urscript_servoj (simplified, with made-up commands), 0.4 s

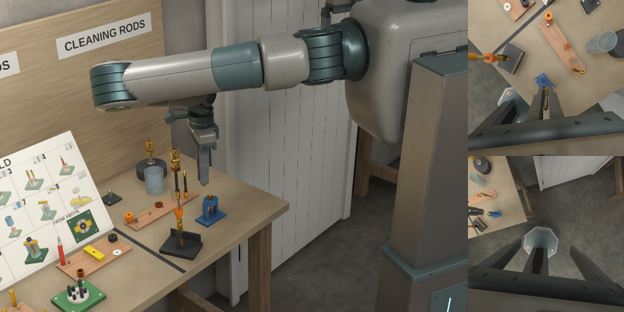R joints 102 18 -76 132 -70 95 -64, 362 -28 456, 0 0 -100, 0 -100 0, 128. L joints 74 72 -105 127 66 -69 145, 407 388 137, 0 1 -100, 100 -8 0, 12. Torso joints 866. Base. Camera -1003 885 1032, 81 -34 -48, -40 -92 -2
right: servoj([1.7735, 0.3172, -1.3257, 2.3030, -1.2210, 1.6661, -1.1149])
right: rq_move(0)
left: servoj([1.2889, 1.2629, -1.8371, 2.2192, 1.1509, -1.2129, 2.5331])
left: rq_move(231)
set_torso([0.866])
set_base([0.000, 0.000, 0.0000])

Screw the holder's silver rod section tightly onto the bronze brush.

right: servoj([1.7744, 0.3165, -1.3250, 2.3030, -1.2203, 1.6661, -1.1141])
left: servoj([1.2634, 1.2390, -1.8544, 2.2375, 1.1061, -1.1935, 2.6072])
left: rq_move(255)
set_base([0.000, 0.000, -0.0003])
